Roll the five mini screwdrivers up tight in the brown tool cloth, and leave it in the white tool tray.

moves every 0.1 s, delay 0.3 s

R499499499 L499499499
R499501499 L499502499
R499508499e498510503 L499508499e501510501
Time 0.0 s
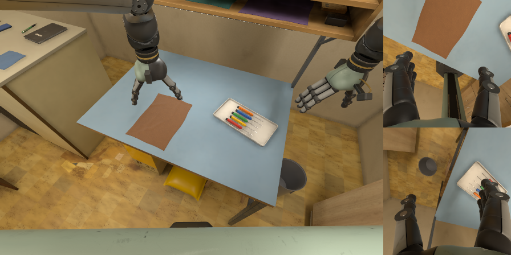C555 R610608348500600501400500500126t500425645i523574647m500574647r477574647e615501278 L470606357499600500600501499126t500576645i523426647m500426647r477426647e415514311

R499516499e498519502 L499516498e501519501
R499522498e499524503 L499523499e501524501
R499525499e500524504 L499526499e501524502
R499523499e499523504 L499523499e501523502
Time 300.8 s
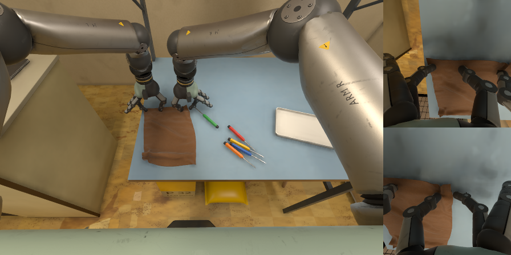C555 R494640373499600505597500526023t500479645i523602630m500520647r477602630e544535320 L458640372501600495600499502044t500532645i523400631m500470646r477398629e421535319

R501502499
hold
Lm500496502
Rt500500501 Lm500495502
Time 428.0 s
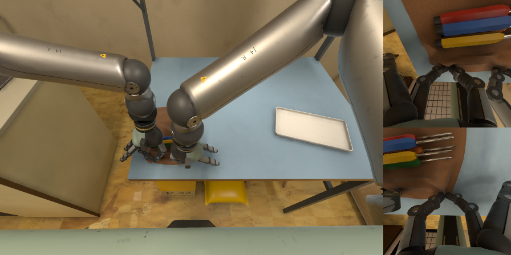C555 R495639313497599512600503506000t500487645i523601631m500504647r477600631e554523319 L465639316497598480599501490000t500512646i523403633m500497647r477404635e404536314

R500502500i500493504r500493505 Li500506504
Ri500493505r500493504 L500502498i500507504r500504502
R499502499i500494504r500493504 Li500505503r500505503
Ri500493504r500493504 L500503498i500504502r500506503
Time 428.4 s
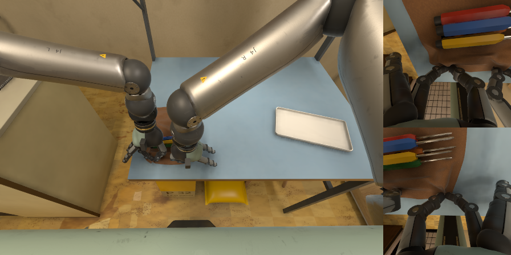C555 R495639313497599512600503506000t500487645i523594636m500503646r477594637e554523319 L465639316497598480599501490000t500512646i523410639m500497647r477413641e404536314

Ri500495503r500493504 Li500504502
Rr500493504
Ri500497501 Li500503502r500503501
Li500503501
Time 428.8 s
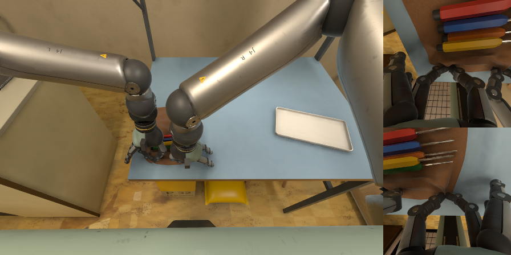C555 R495639313497599512600502506000t500487645i523585642m500503646r477585642e554523319 L466639316496598480600502490000t500512646i523416642m500497647r477418644e404536314

hold
Ri500496502r500499500 Li500501500
Li500502501
Rr500499500 L500502499
R500499500r500498501 L500500499500500500500
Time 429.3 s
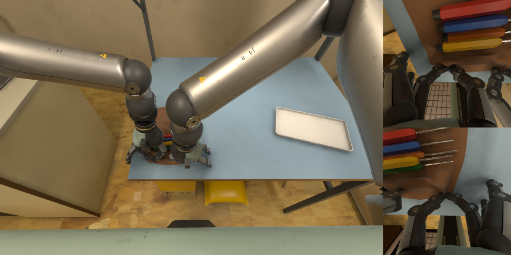C555 R495639313497599512600502506000t500487645i523581643m500503646r477580645e554523319 L466639316496598480600502490000t500512646i523421644m500497647r477422645e404536315

R500496501500500499500 L499497500499499499500
R500492502499500499500 L499493500499498498500
R501489502498499499500 L499490501499496498500t500472484i500501500m500536474
R502488504497499500500 L499489501498495499500t500477489i500502501m500529482r500502501
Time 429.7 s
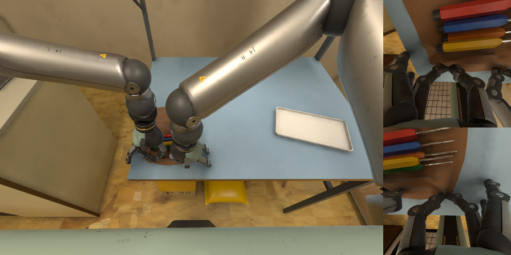C555 R495639313497599512600502506000t500487645i523578645m500503646r477578645e554522318 L465639316497598480600501490000t500512646i523422645m500497647r477422645e404536314

R502488507496498501500 L499489501497494499500t500483493i500503501m500521489r500503501
R502487509495498501500 L499488501498494499500t500483492i500501500r500502501
R502488507495499501500 L498489501498494499500r500500501
R502493503497499501500 L498493500i500498499r500499500
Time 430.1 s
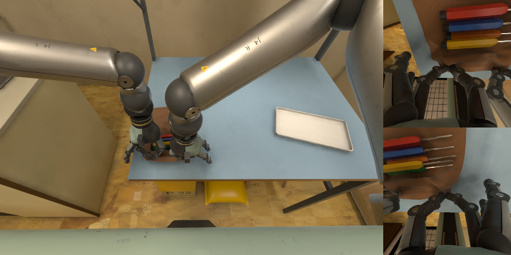C555 R495635315498600509600502508000t500487645i523578645m500503646r477577646e556520318 L465635316501597477600498496000t500512646i523423646m500497647r477423645e401535313

hold
Lt500481491m500523486r500499499
Lt500479490m500527484
Lt500476488m500530481
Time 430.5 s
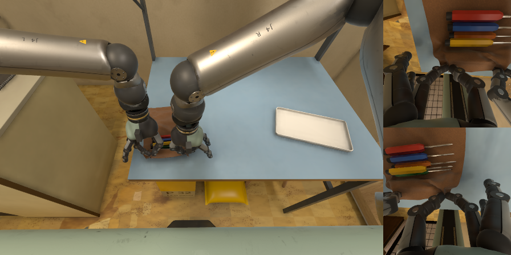C555 R495631318496600503599504510000t500487645i523578645m500503646r477577646e561518317 L464632317504597475600497503000t500513647i523424646m500497647r477423646e398534310

R501499500 Lt500475487m500532479
R501495504498500499500 L500496502499498500500t500473485m500535475
R500491508496500499500 L500491506498495500500t500470483m500538472
R500489511495499499500 L499489508497494500500t500469482m500539470e501493499
R500489511495499499500 L499489508497495500500e503489499
R500490510495499500500 L500489507498497500500e505489500
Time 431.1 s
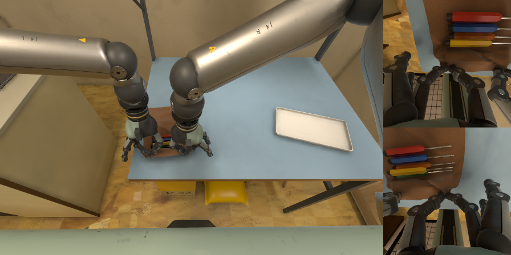C555 R495630319497600501599503510000t500487645i523578645m500503646r477577646e561518317 L464631318504596474600497505000t500513647i523423645m500497647r477422645e398534310

R500491508495499500500 L499491506498498500500e505490500
R500492507496500499500 L499492506498499500500
R500492507496500499500 L499492505498499500500
R500492507496500500500 L500493505498500500500
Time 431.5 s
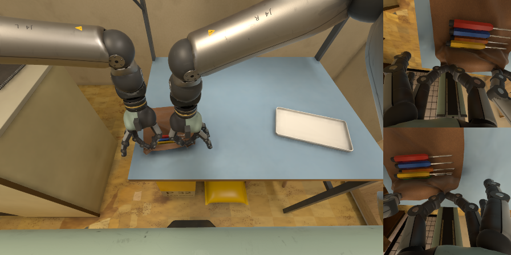C555 R495625324497600493599503511000t500487645i523578645m500503646r477577646e561517316 L464626321507595470599497512000t500512646i523423645m500497647r477422645e399530310

R500493506497500500500 L500494505498500500500t500471483m500537473
R501496503498500500500 L500495502m500537472
Lm500537473r500501500
R501499499 Lt500470483m500537472
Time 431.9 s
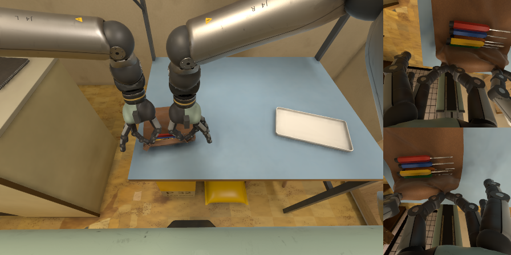C555 R494622327498599487599503511000t500487645i523578645m500503646r477577646e561516316 L464624324507594468599497513000t500512646i523423645m500497647r477422645e400527310

Lt500473485m500534476
Lt500475487m500531479
L501500500t500478489m500528482
R499501508 L500501508m500527482
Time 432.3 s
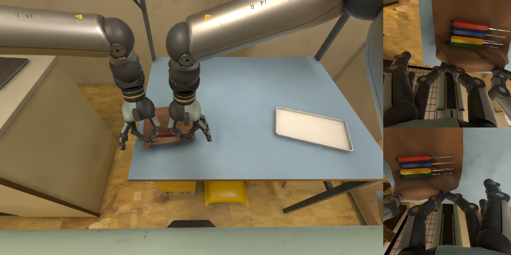C555 R494621328498599485599504511000t500487645i523578645m500503646r477577646e560516316 L463622325507594467599497513000t500512646i523423645m500498647r477423645e400527310

R497502519 L498502519500501500500t500477488m500530479
R496504524 L497504524t500487494i500499500m500515491r500499500
R496507523501500499500 L497507523t500485493i500494497m500517489r500494498
R497509521 L497509521500500500500t500484492i500492496m500519488r500492496
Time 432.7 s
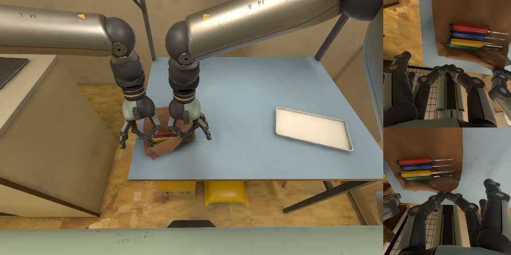C555 R494622330498599485599504511000t500487645i523578645m500503646r477577646e560516316 L463623327507594467599497513000t500510645i523423645m500499647r477423645e401527310

R498510519 L498510518t500479488m500527481
R499510515 L499510514i500503502m500527481r500503501
R499509512 L499509511t500484491i500507503m500521486r500507503
R499509510 L499509510t500491495m500512493
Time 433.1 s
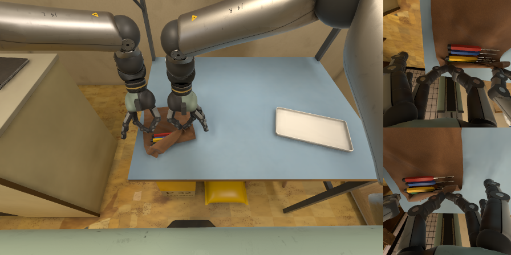C555 R492625340499599486599502511000t500487645i523578645m500503646r477577646e554519317 L462626337507594466599497513000t500509645i523418643m500498646r477418643e407528313

R500509508 L500509509t500498498i500507503m500502498r500507503
R500506505 L500506506t500500499i500501500m500501499r500501501
Li500494497m500501499r500494498
Li500490495r500489495
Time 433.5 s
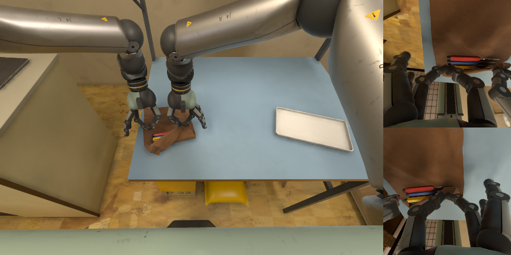C555 R492629346499599486599502511000t500487645i523578645m500503646r477577646e550523318 L461630342507594466599497513000t500509644i523422645m500497646r477422645e410531315

R501499499 Li500489495r500489495
Li500491496r500492495
R501498497 L501498497t500499499i500494497r500495497
R502493490501500501500 L499493492502500500500t500504499i500494496m500495500r500494496
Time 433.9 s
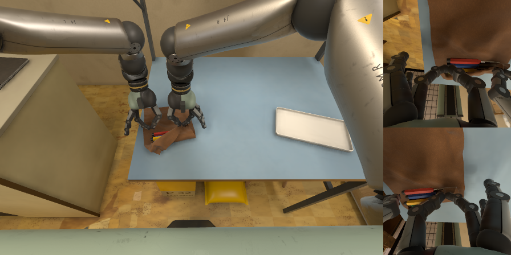C555 R491631347499599486599502511000t500487645i523578645m500503646r477577646e549524318 L461632344507594466599497513000t500510644i523418643m500495646r477417643e412532316

R503488483502500501500 L497488487503500501500t500512500i500490493m500485501r500489492
R504485479502500501500 L496485483503500501500t500517500i500488491m500479501r500488491
R504487478502499501500 L496486483503500501500t500514501i500490492m500483501r500490492
R504490478503500501500 L497487483503500501500
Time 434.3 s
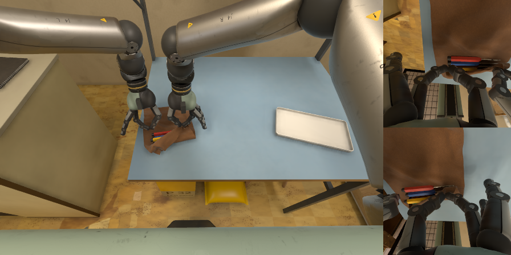C555 R492629344498599487599503511000t500487645i523578645m500503646r477577646e550523318 L460630342507594468599497512000t500512644i523409638m500494646r477409638e410531315

R504494476504500501500e512491497 L497489483503500501500t500503500m500497500
R505497475504500501500e510491497 L498493481504500501500t500501500i500497497
R505499475505500501500e509495498 L500496478504500501500m500501500
R504504476505500501500 L501498477504500501500t500499500
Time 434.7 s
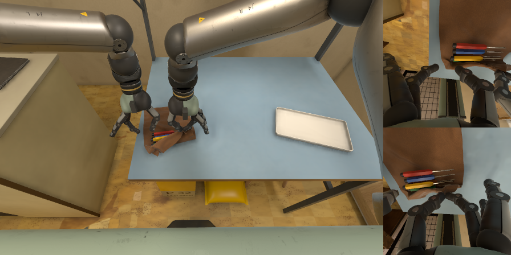C555 R493625336497600491599504511000t500487645i523578645m500503646r477577646e557518317 L458625335506596472599498512033t500526645i523400631m500475647r477399630e402527311

R504509478505500501500 L501499477504500500500
R505512479506500500500 L502499478504500500500m500501500e491497493
R504513481506500500500 L502500478504500501500m500501500
R503512484505500501500 L502502479503500501500
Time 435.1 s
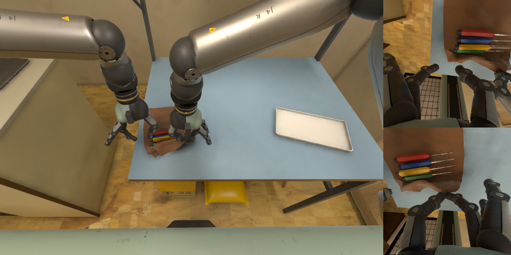C555 R494626326496600499599504512000t500487645i523578645m500503646r477577646e562516316 L458624326504598479599498512033t500526645i523400631m500476647r477398629e396526307

R503510487503500501500 L503504482502500500500
R503510490503500500500 L503506484501500500500
R502510491503500500500 L503507484501500500500
R502509491502500501500 L503507484502500500500
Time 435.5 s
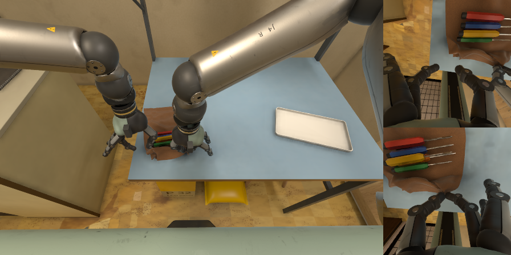C555 R496632319495600507599504512000t500487645i523578645m500503646r477577646e561518317 L458625318504599484599498512031t500525644i523400631m500477647r477398629e392526304

R502508492502500501500 L503506485
R502505495 L503502490
L502500496
hold
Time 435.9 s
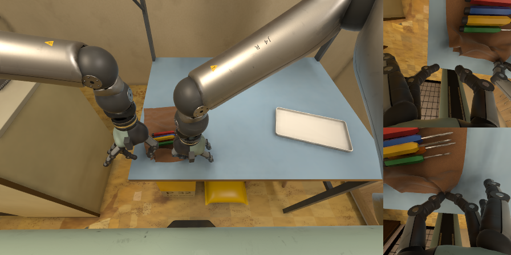C555 R497636315495599511599504512000t500487645i523578645m500503646r477577646e560520318 L459628311504599486599498512031t500525644i523400631m500477647r477398629e391528304

hold
hold
hold
hold
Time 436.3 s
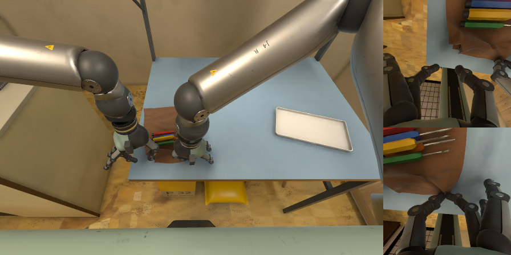C555 R497637314494599511599504512000t500487645i523578645m500503646r477577646e559521318 L460629310504599486599497512031t500525644i523400631m500477647r477398629e391528304

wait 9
R501500499501500500500 L505502504500503501500i500498498m500501500
L509505508499507502500t500496501m500505500
R501500499501500500500 L511506510498508502500
R501500499 L512506510499508501500t500496500
R501500499501500500500 L511505510499508501500t500497499m500505498
R501500499 L510505509499508501500t500498500i500496496m500501500
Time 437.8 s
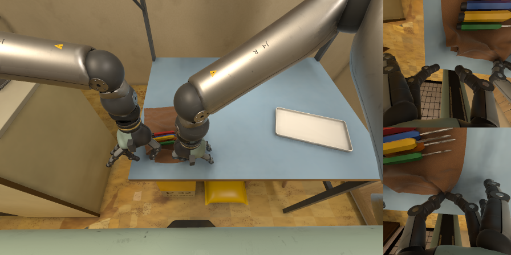C555 R497637314495599512599504512000t500487645i523578645m500503646r477577646e559521318 L461630312502599486600499507030t500525645i523400632m500478647r477398629e395528307

R501500499501500500500 L508507506499506501500
L505508503
L503509501m500499500
L502509499
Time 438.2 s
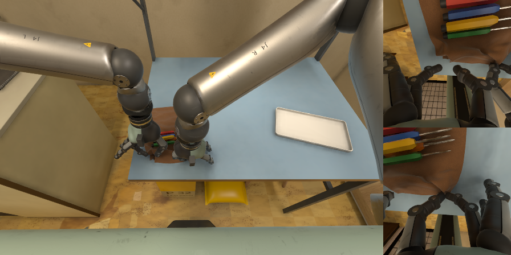C555 R497637314495599513599504512000t500487645i523578645m500503646r477577646e558521318 L466632316498599483600501495020t500521645i523400632m500483646r477398629e403529312

L501508499
L501507499e504502502
L501507499
L500506499
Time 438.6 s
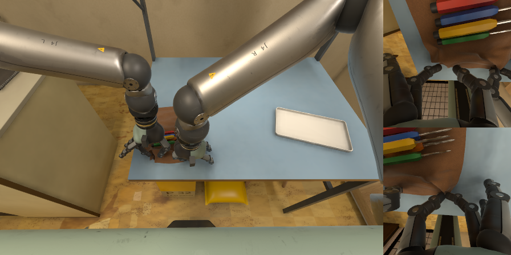C555 R497637314495599514599503512000t500487645i523578645m500503646r477577646e558521318 L467637317497598483600501493021t500520645i523400632m500482646r477398629e406532314

L500503499
hold
hold
hold
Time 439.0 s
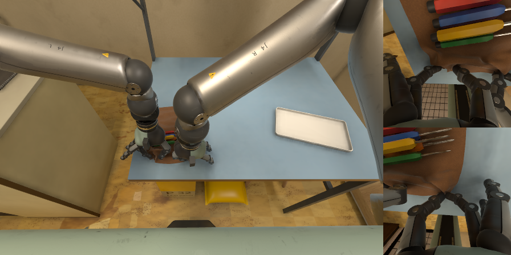C555 R497637314495599514599504512000t500487645i523578645m500503646r477577646e558521318 L467640317497598483600501493021t500520645i523400632m500481646r477398629e406533314

hold
L501500500
hold
hold
L500500499
hold
hold
L500501499
hold
L500502499
hold
hold
Lt500501500
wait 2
Lt500501500
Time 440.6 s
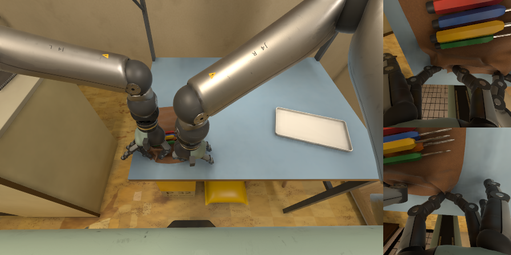C555 R497637314495599514599504512000t500487645i523578645m500503646r477577646e558521318 L467640318498598483600501493021t500520645i523400632m500481646r477398629e406533315

hold
Lt500501500
Lm500500501
Li500497497
Lt500498500i500498498m500505499r500501501
Lt500494498i500501501m500510496r500505504
Li500505504r500506505
Lt500495499i500506505m500505498r500506505
Lt500498500m500499501r500506505
Lt500500501i500502501m500497502r500507505
Li500499499m500496502
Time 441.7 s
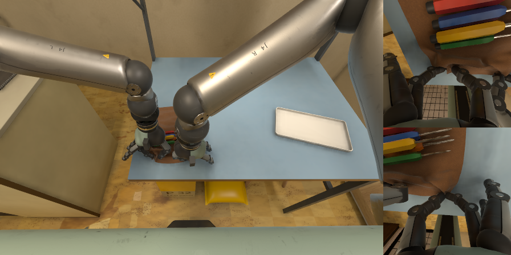C555 R497637314495599514599504512000t500487645i523578645m500503646r477577646e558521318 L467640318498598483600501493009t500517643i523403634m500490643r477402633e406533315

Lt500501501i500497497r500502501
Li500499499r500498498
Li500499499m500498501r500495497
Li500498499r500494496
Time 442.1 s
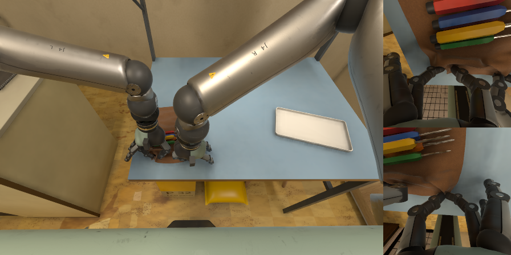C555 R497637314495599514599504512000t500487645i523578645m500503646r477577646e558521318 L467640318498598483600501493011t500517643i523407637m500488645r477409638e406533315

Lt500501501i500497498r500495497
Li500497498r500497498
Li500497497r500498498
Lr500497497
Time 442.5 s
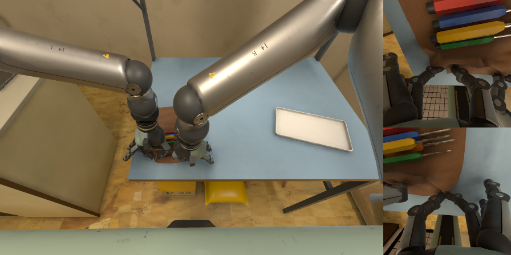C555 R497637314495599514599504512000t500487645i523578645m500503646r477577646e558521318 L467640318498598483600501493013t500517644i523404634m500486646r477404635e406533315

L500501498500500499500i500497497
L500501498500500498500
L500502498500500498500i500495496
hold
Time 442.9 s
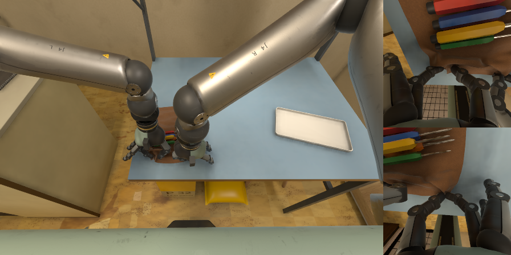C555 R497637314495599514599504512000t500487645i523578645m500503646r477577646e558521318 L467640318498599483600501493013t500517644i523403634m500486646r477403634e406533315

L500502498500500499500
hold
hold
hold
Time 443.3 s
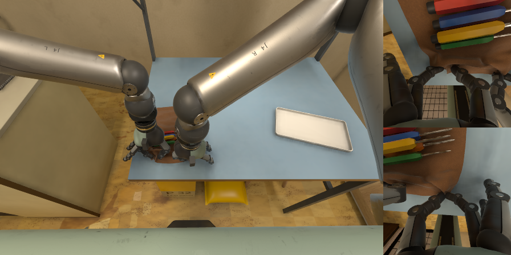C555 R497637314495599514599503512000t500487645i523578645m500503646r477577646e558521318 L467640318501599483600498493013t500517644i523401633m500486645r477403634e404534314

Lt500494498i500501500m500508497
Lt500486494i500503502m500521490r500498499
Lt500477489i500505504m500533481r500501501
L500501499t500477488i500506505m500529482r500504503
Li500506505r500506505
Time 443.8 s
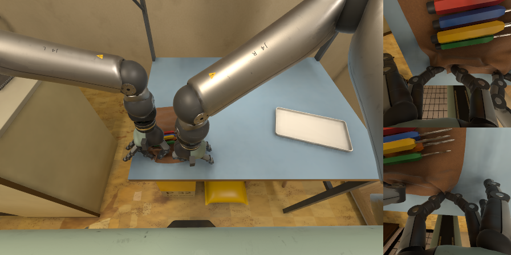C555 R497637314495599514599504512000t500487645i523578645m500503646r477577646e558521318 L467640318501599483600497493009t500516644i523400631m500489644r477403634e404534313

L500501499i500507505m500526484r500506504
L500502499i500507504r500505503
Li500507504
Li500507504
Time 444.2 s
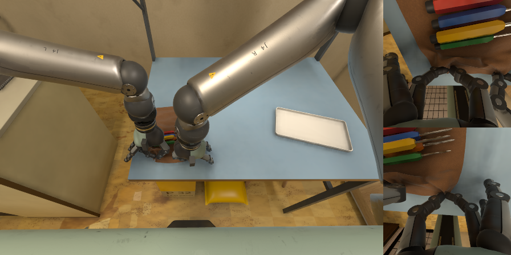C555 R497637314495599514599504512000t500487645i523578645m500503646r477577646e558521318 L467641318501599483600497493000t500512643i523406636m500496642r477406637e404534314

Li500507504r500497498
Li500507504
Li500507504
Li500507504
hold
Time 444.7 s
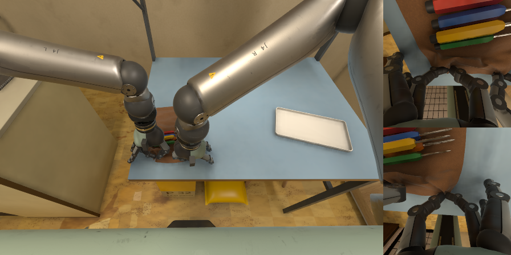C555 R497637314495599514599504512000t500487645i523578645m500503646r477577646e558521318 L467641318501599483600497493000t500512642i523414641m500496642r477415643e404534314

Li500506503
hold
R501498499499501499500 L500501499
R501496500498504499500 L499498498499500500500
R500495502498505499500 L499495498i500506503
R500494502497503499500 L500493498
R500493502497500500500 L499491498499499500500i500504502
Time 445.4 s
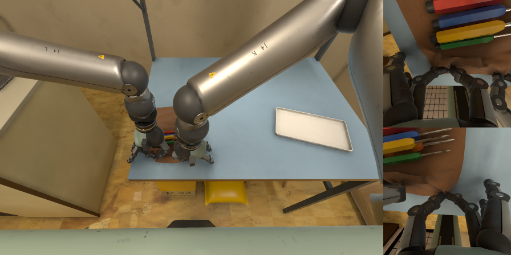C555 R497637314495599513599503512000t500487645i523578645m500503646r477577646e558521318 L467641318501599483600498493000t500512643i523415642m500496642r477414642e404534314

R501492503497499500500 L499490498498497499500t500480490m500525485r500497498
R501492503497499500500 L499489498497495499500t500486494i500503501m500517492r500498499
R500493502497499500500 L498488498496493500500t500487495m500515493
R500495502497499500500 L498491498497494500500t500483493i500501500m500519490
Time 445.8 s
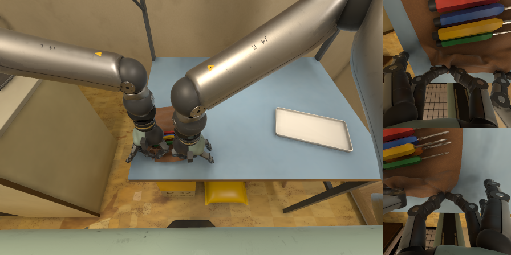C555 R497635315497600509600503507000t500487645i523578645m500503646r477577646e559520318 L467638317501598482600498494000t500512643i523421645m500496642r477414642e403533313

R501497501 L500495499r500498499
Lt500482492m500520489
Lt500480490i500499500m500524486
Lt500477488m500527483
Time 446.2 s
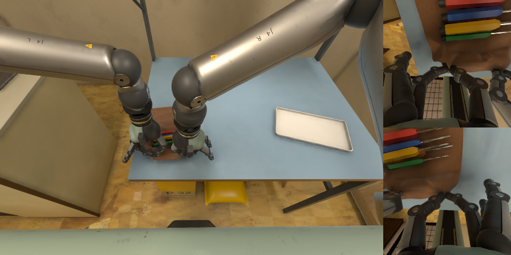C555 R496632317497600504600503509000t500487645i523578645m500503646r477577646e561519317 L466634317504597478600497502000t500513643i523424646m500496643r477413641e400531311

Lt500476487m500529481
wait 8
R500493506498499500500 L498493504498497500500
R499488513495498500500 L497487509497495500500
R498486518494498500500 L497484513497494500500
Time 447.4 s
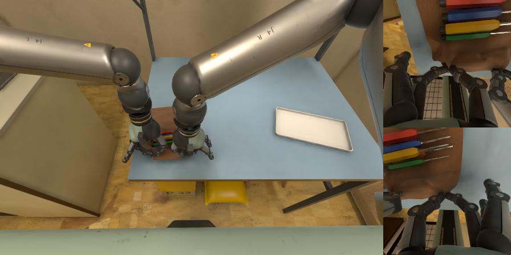C555 R496632317497600504600503509000t500487645i523578645m500503646r477577646e561519317 L466634317504597477600496503000t500512644i523423645m500496643r477413641e400531311

R499487518495499499500 L497486515497495500500
R498489521495499499500e495496498 L497488518496496500500
R498491523494500499500e492498499 L497491519496498500500
R498494525494500500500 L497495521496500500500
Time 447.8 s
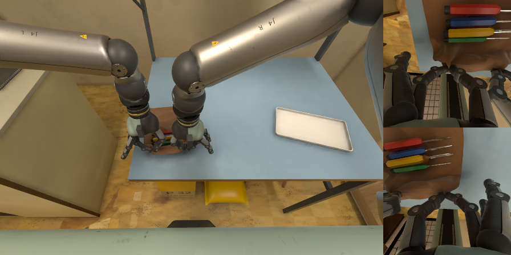C555 R496629321496600499599504511000t500487645i523578645m500503646r477577646e562518317 L466630319505597475600496508000t500512644i523423645m500496643r477413641e399530310

R498498524496500500500 L497498522497500500500
R498502523497500499500 L498502521
R498503521498500499500 L498504519499500500500
R498504519499500500500 L497505516
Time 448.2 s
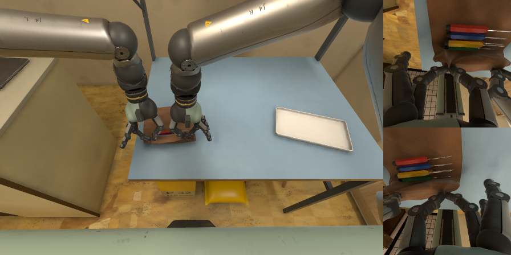C555 R495625331497599490599504511000t500487645i523578645m500503646r477577646e560517316 L464626329507595469599496512000t500512644i523423645m500496643r477413641e403528311

R499506516 L498506514
R499506514 L499506512
R500506512 L499506511
R500506512 L499506510
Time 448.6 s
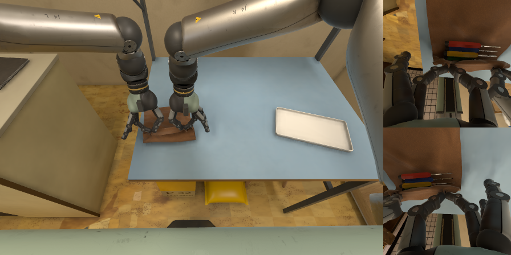C555 R494626339498599486599503511000t500487645i523578645m500503646r477577646e555520317 L463627336508594466599497513000t500512644i523423645m500496643r477413641e408529314

R499506511 L499506509
L499504505
R501500502
hold
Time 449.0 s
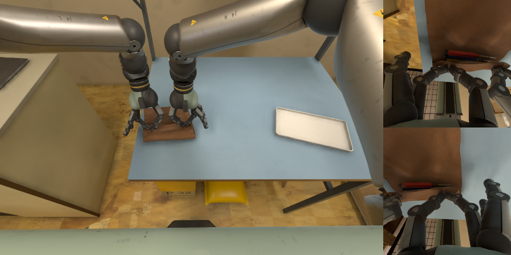C555 R493629345498599485599503511000t500487645i523578645m500503646r477577646e551523318 L463630342508594466599497513000t500512644i523423645m500496643r477413641e411531316

hold
hold
hold
hold
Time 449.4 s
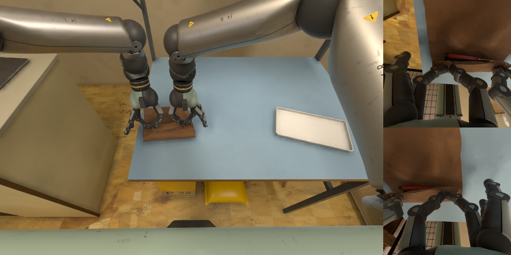C555 R493630348498599486599504511000t500487645i523578645m500503646r477577646e550523318 L463631344508594466599497513000t500512644i523423645m500496643r477413641e412532316

hold
L500499499
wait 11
R501501501497500500500 L500501500497500500500
R501503503495500500500 L500503501493500499500
R500504505494500500500 L499504502492500499500
R500504505494501500500 L499503502493499499500
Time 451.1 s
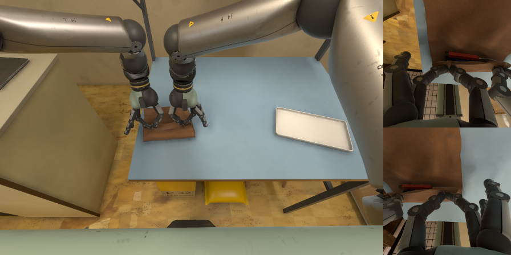C555 R493630348498599486599504511000t500487645i523578645m500503646r477577646e550523318 L462631344508594467599497513000t500512644i523423645m500496643r477413641e412532316

R501504504494501500500 L500503501493499499500e523505507
R500502503495500500500 L500503501493500498500
R501501501497500500500 L500501501496500499500
hold
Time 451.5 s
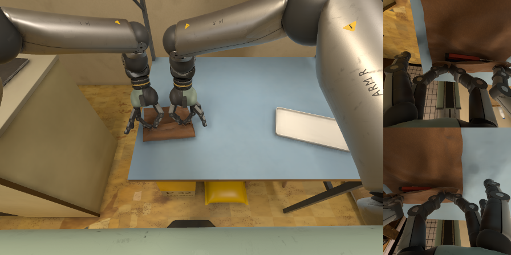C555 R492632350498597477599505510000t500487645i523578645m500503646r477577646e546527318 L462633345509590457599496514000t500512644i523423645m500496643r477413641e418534318

hold
hold
Rt500526486i500501499m500466475r500502499 L500499498t500477488i500498499m500527483r500498498
R502499499500500499500t500516492i500509495m500481487r500510495 L499499498499500500500t500487494i500490495m500514492r500493495
